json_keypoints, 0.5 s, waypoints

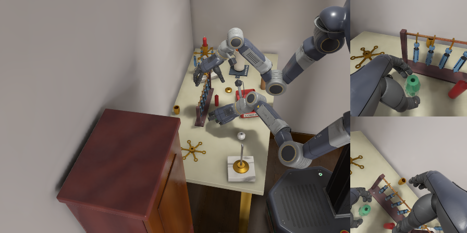R 540 -276 206, 0 0 -100, 100 0 0, 96, tips 15 -12 123, 21 106 124, 4 106 125, -13 107 122, -28 104 102. L 512 -214 48, 17 -55 -82, -96 -30 0, 50, tips 15 -14 124, 24 -79 125, 7 -80 125, -10 -40 66, -21 -39 60. Base. Camera 645 855 1215, 5 -68 -73, -99 5 -11
{"right": {"points": [540.5, -275.8, 325.7, 482.3, -275.6, 205.9, 598.3, -275.7, 205.6], "thumb": [14.9, -12.0, 123.1], "index": [21.1, 105.6, 124.2], "middle": [3.9, 106.3, 125.3], "ring": [-12.6, 106.7, 121.6], "little": [-28.2, 104.4, 102.2]}, "left": {"points": [492.1, -148.6, 146.2, 478.8, -224.7, 47.9, 545.7, -204.0, 47.8], "thumb": [15.0, -14.3, 124.4], "index": [23.9, -79.1, 125.3], "middle": [6.6, -79.6, 125.3], "ring": [-9.5, -40.5, 65.7], "little": [-20.9, -39.3, 59.6]}, "base": [0.0, 0.0, 0.000]}

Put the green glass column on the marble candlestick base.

{"right": {"points": [540.4, -275.6, 326.0, 482.2, -275.5, 206.1, 598.2, -275.5, 205.9]}, "left": {"points": [493.1, -151.4, 141.3, 484.7, -226.1, 43.1, 541.9, -208.4, 43.0], "thumb": [15.0, -18.8, 124.4], "index": [23.9, -73.7, 125.3], "middle": [6.6, -74.2, 125.3], "ring": [-9.6, -40.6, 66.3], "little": [-20.7, -39.3, 59.5]}, "base": [0.1, 0.0, 0.000]}
